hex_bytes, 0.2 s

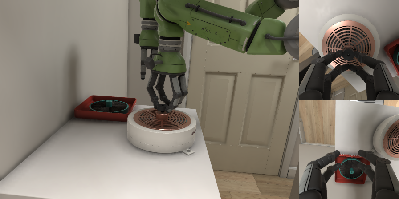R 1 155 821, 0 100 0, 3 0 -100, 44, tips 19 -30 147, 18 30 147, -18 30 147, -18 -30 146. L 55 204 624, 0 100 0, -74 0 67, 24, tips 18 18 146, 18 -22 146, -18 -7 142, -18 6 142. Base. Camera 298, 1 29 96, 100 -5 0

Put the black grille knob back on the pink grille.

800800800800800800A638008008008008008008008008008008008008087A67F6802801D55EDD800800800800800800800800800800800800800800800
